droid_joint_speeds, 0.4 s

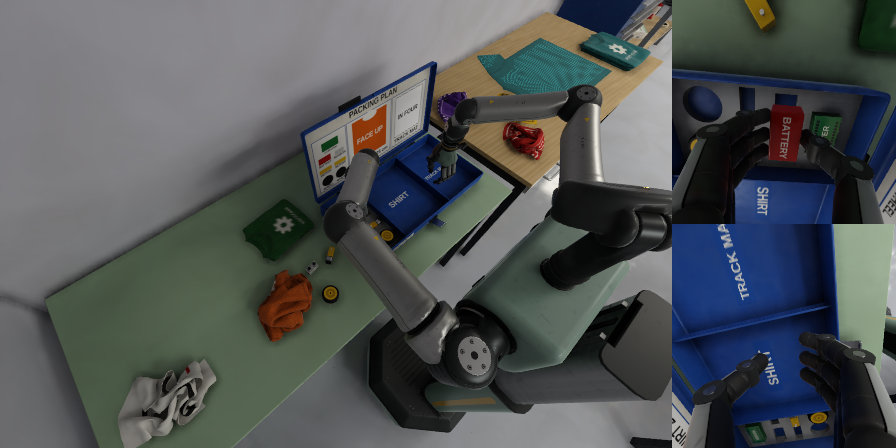R joints 124 51 -130 106 -73 16 -32, 509 -338 150, -1 0 -100, -99 13 1, 34, tips 0 -27 145, 23 25 147, 0 25 147, -23 25 147. L joints 102 5 -115 72 -71 18 -21, 598 23 92, 1 0 -100, 100 2 1, 29, tips 0 25 145, 23 -22 147, 0 -22 146, -23 -23 146. Torso joints 706. Base. Camera 170 489 1053, 39 -35 -85, -64 -77 3

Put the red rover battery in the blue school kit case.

[0.00, 0.00, 0.00, 0.00, 0.00, 0.00, 0.00, 0.73, 0.000, 0.000, 0.000, 0.000, 0.000, 0.000, 0.000, 0.000, 0.000, 0.000, 0.000, 0.000, -0.02, 0.00, -0.01, -0.01, 0.01, -0.01, 0.00, 0.88, 0.000, 0.000, 0.000, 0.000, 0.000, 0.000, 0.000, 0.000, 0.000, 0.000, 0.000, 0.000, 0.000, 0.000, 0.000, 0.000]
